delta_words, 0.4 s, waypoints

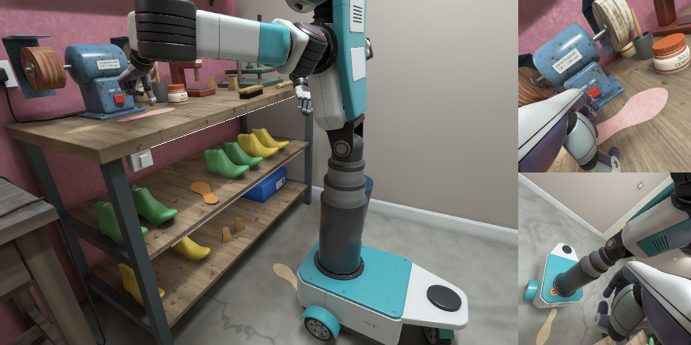R 190 274 1174, -14 98 -15, 32 -10 -94, 0, tips 17 33 104, 19 54 103, 7 36 86, -9 31 78, -18 32 69. L -383 128 900, -5 99 15, 84 12 -53, 38, tips 15 -9 115, 15 -86 116, 7 -37 86, -8 -31 78, -18 -32 70. Camera 1021, -2 41 91, 100 6 0

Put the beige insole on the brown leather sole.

R right 4 away 8 cw 1 tipright 1t500502500i500506502m500501501r500500500l500501501 L right 6 up 2 near 7 cw 2 tipleft 1 close 1t501500499m500500500r500500500l500500501
